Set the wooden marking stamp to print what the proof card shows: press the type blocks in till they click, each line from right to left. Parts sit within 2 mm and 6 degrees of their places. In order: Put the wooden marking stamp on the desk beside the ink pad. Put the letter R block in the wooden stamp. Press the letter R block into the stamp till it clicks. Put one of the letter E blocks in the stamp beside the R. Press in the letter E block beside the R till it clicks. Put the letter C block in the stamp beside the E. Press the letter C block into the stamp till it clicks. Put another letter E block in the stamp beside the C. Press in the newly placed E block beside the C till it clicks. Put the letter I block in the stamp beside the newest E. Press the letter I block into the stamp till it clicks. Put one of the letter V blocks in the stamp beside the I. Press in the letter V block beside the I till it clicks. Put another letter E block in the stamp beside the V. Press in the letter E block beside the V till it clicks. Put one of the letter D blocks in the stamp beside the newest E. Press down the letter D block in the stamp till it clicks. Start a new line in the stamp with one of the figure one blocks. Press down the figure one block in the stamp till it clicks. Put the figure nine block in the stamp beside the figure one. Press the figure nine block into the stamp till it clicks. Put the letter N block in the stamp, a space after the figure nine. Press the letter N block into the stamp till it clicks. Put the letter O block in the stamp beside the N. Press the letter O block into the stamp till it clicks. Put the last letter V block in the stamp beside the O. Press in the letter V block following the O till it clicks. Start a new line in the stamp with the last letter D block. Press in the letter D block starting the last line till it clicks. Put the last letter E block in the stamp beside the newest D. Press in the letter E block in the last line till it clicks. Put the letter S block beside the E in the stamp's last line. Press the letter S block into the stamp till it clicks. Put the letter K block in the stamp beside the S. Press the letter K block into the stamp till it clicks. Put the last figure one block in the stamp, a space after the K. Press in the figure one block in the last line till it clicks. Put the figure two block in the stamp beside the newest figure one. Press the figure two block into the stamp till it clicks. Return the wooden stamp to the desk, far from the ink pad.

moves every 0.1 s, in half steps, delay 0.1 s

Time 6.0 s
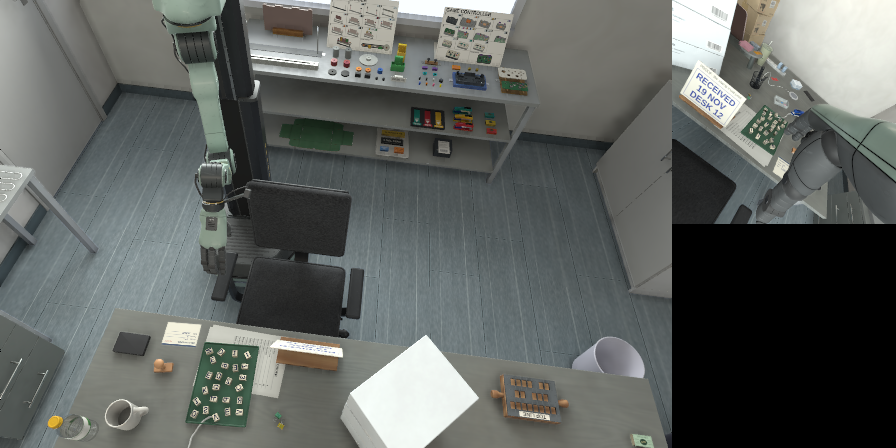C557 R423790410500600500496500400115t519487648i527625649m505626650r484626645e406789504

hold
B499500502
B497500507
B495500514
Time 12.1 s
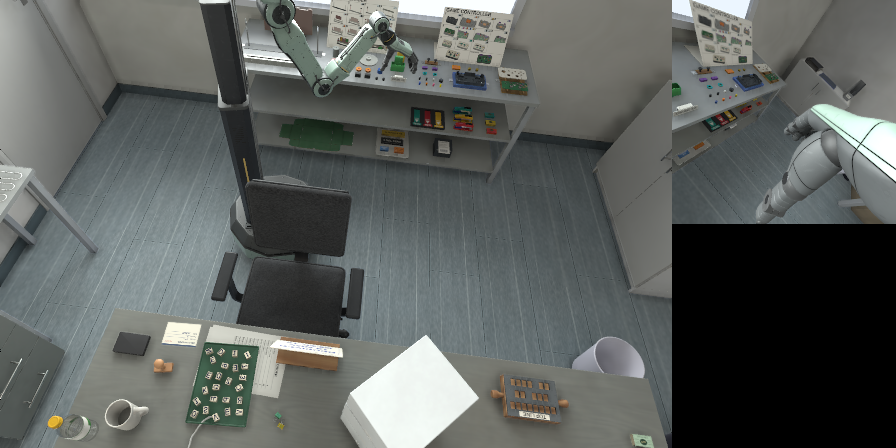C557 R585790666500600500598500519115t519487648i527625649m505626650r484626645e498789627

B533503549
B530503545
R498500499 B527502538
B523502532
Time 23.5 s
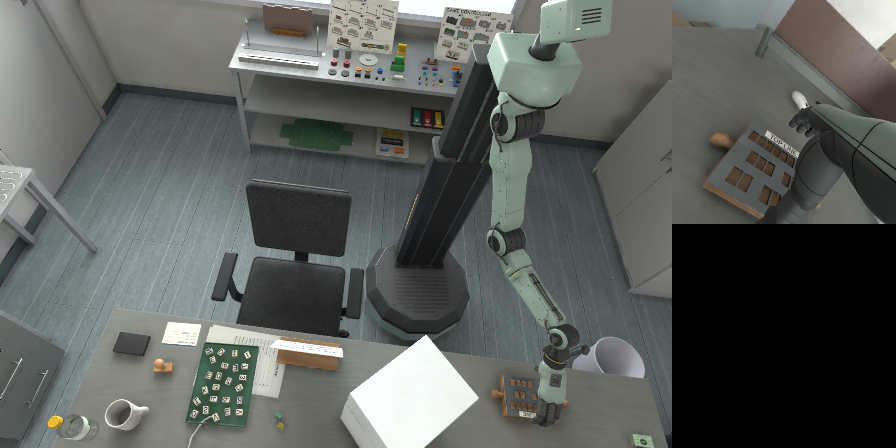C557 R689855317500600500488500401115t520470638i527642639m505643639r484643635e657786427

R498534499
R498546499
R498550499m500499500
R500544500
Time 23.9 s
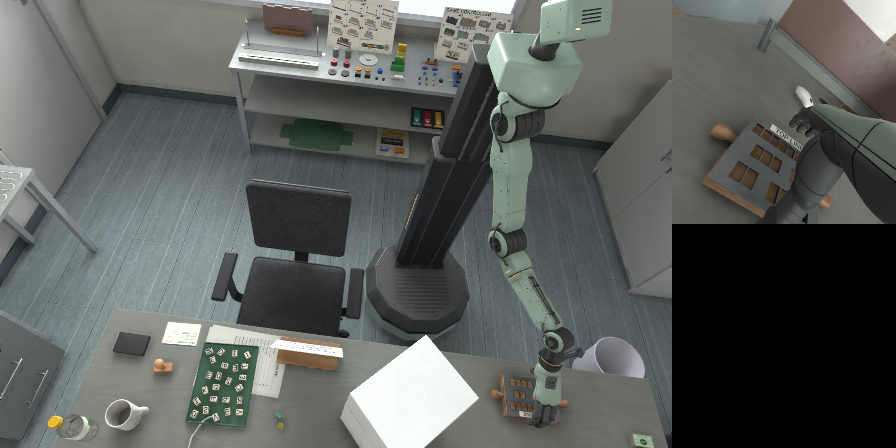C557 R688864316499600500488500401115t520470638i527642639m505642639r484643635e658785424

R500532500
R500518500
hold
hold
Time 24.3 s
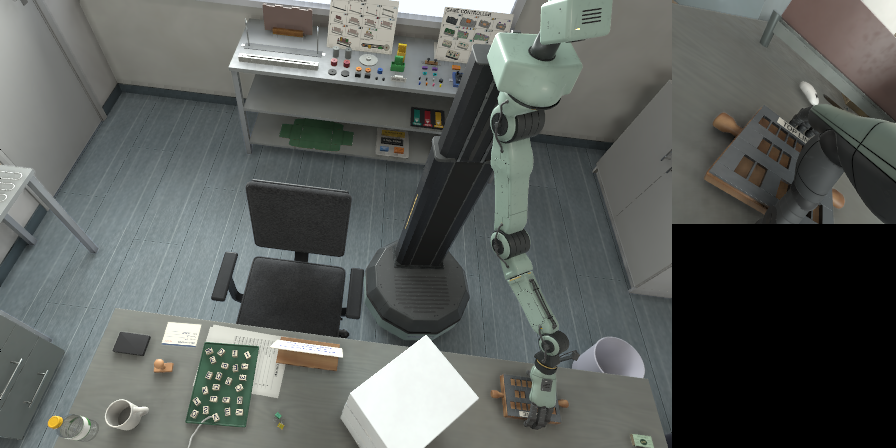C557 R688869317499600500488500401115t520470638i527642639m505642639r484643635e658783423

R500500500
hold
Rt500502501i500497502m500499502r500498501
Rt500505503i500494504m500495504r500495504
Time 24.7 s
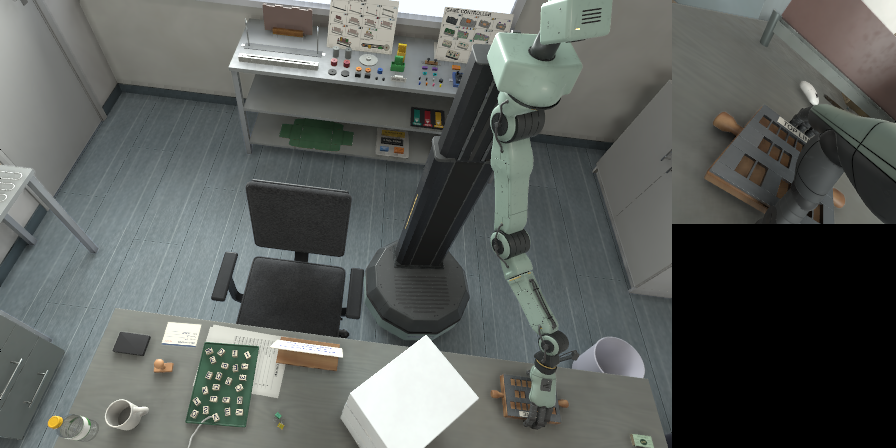C557 R688869317499600500488500401115t520471638i527641639m505642640r484643635e658783423

Ri500494504
Ri500495504m500494504r500495503
Ri500495503m500495503r500495504
Rt500501501i501500500m500495504r500495503
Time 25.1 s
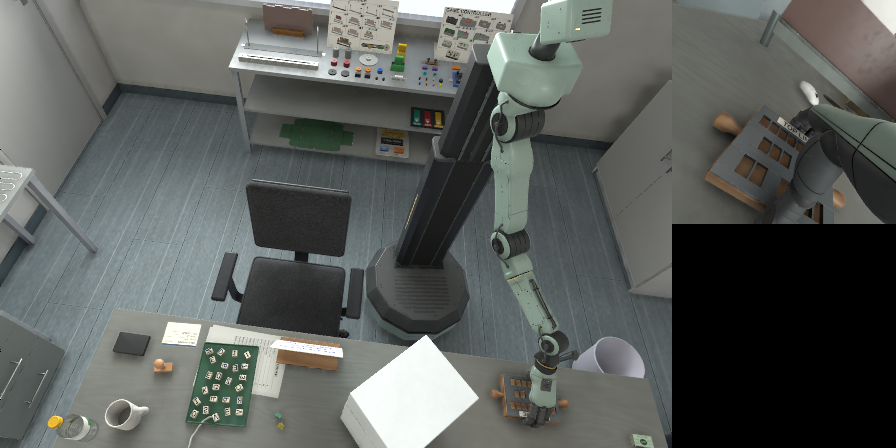C557 R688869316500600500488500401115t520476641i527636643m505635645r484636639e658783423

Rt500503501i500500499m500494503r500495503
Rt500504502i500501499m500494503r500494503
Rt500501500i500499500m500498500r500495503
Rt500510503i500494503m500495501r500499500
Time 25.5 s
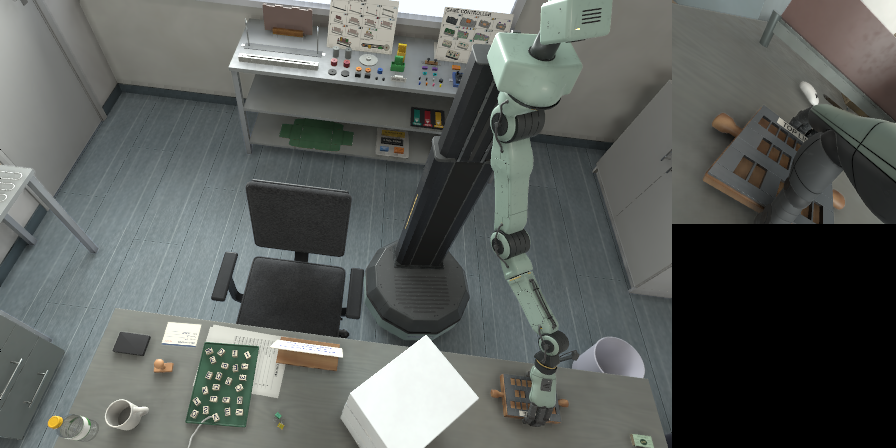C557 R688869316499600500488500401115t520477642i527636643m505632647r484631643e658784423

Rt500521506i500488505m500492501r500497501
Rt500530507i499484505m500489502r500495501
hold
Rt499529506i500484505m500487502
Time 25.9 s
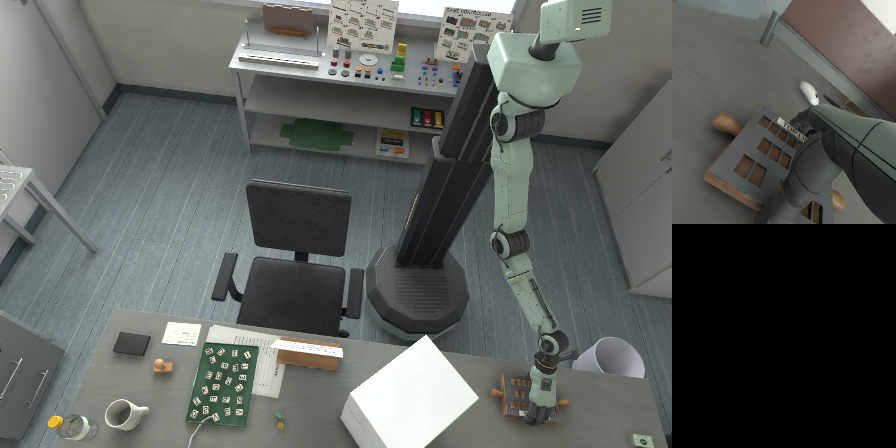C557 R688869317500600500488500401115t520480643i527632644m505632647r484631643e658784423

hold
Ri500484505
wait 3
Rt497528505i500483505m501486502
R500500500
R500496500
R500486500
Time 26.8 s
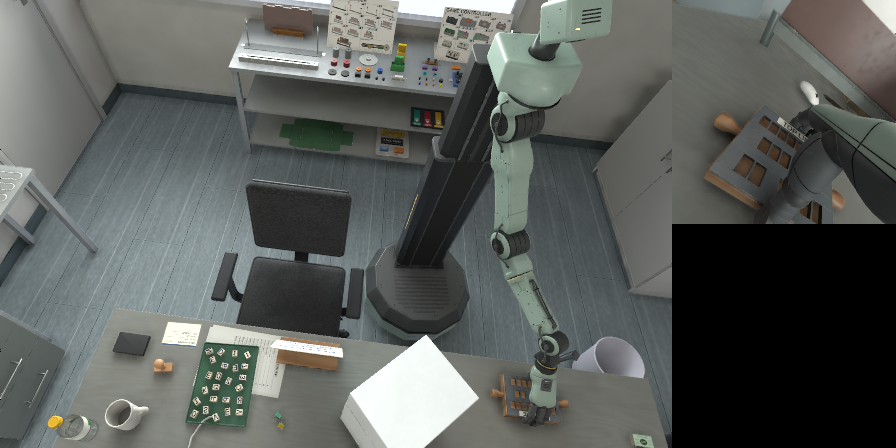C557 R688869316500600500488500401115t520481644i527633644m505632647r484632643e658784423

R500470500
R501448498
R499430502t496527504r501494502
R495414506
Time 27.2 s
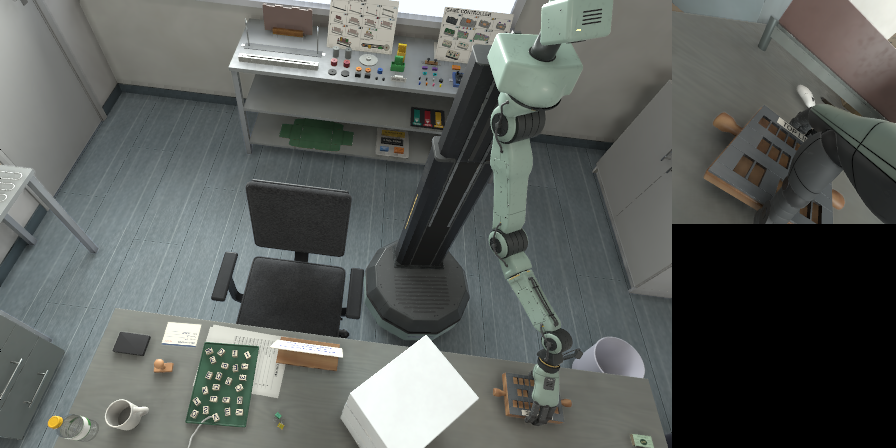C557 R688861317500600500488500401115t520481644i527633644m505632647r484632643e657786426

R490402510
R483398515
R474400526500498500500
R468402533500496500500
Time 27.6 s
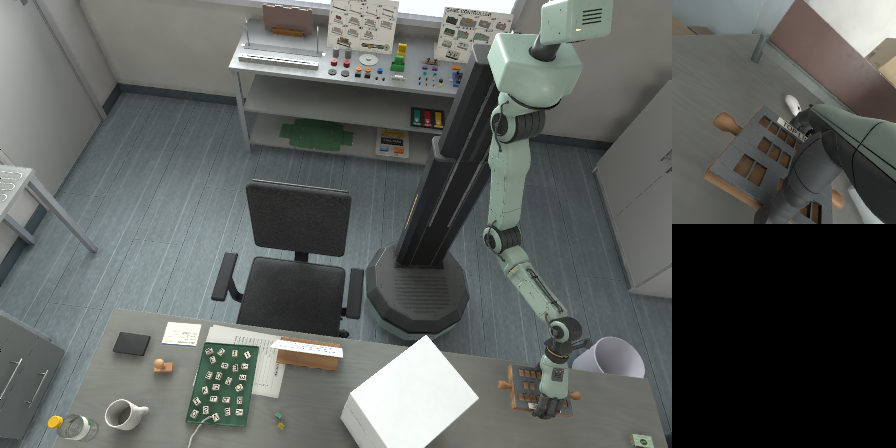C557 R685840320500600499489499401115t520481644i527633644m505632647r484632643e654789432

R462408541
R455412546502496501500t495525504i500482505m501484502r501493502
R452420551502496501500
R447426553502496501500
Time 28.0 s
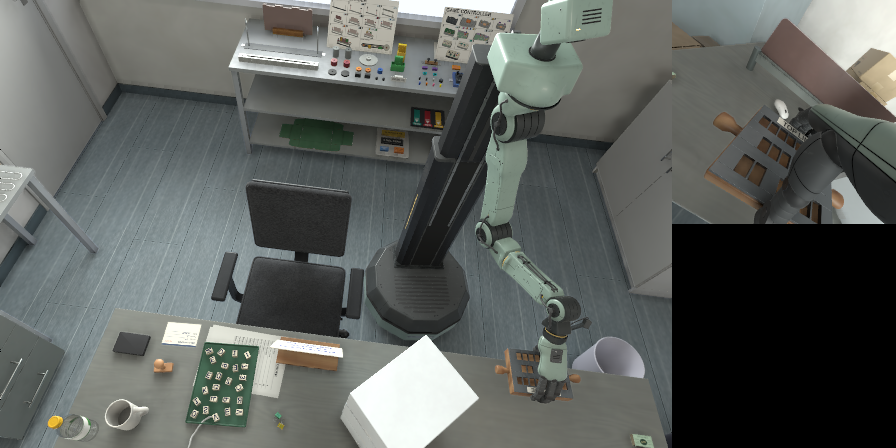C557 R677824329500600499491499400115t520481644i527633644m505632647r484633643e650792438

R444430557502496501500
R441434561502494501500
R440438562502494501500
R443440562502496501500
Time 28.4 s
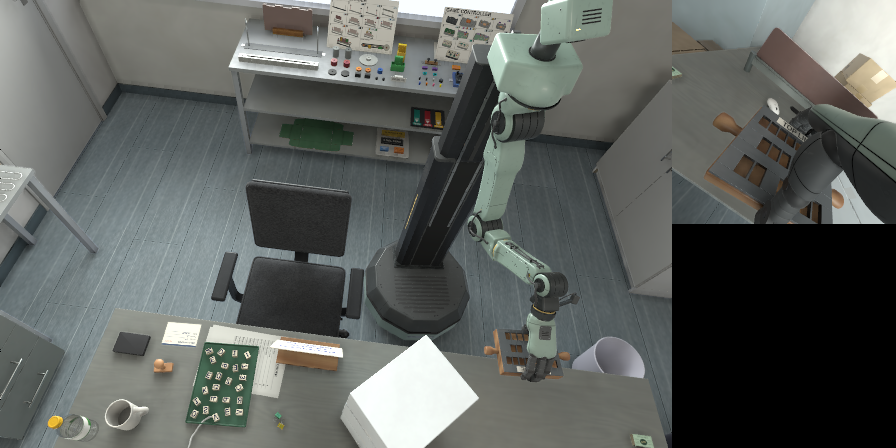C557 R663809343500600499496499400115t520481644i528633644m506632647r484633643e644795447

R447442557502496501500
R452446551502496501500
R459450541
R467454532503498500500
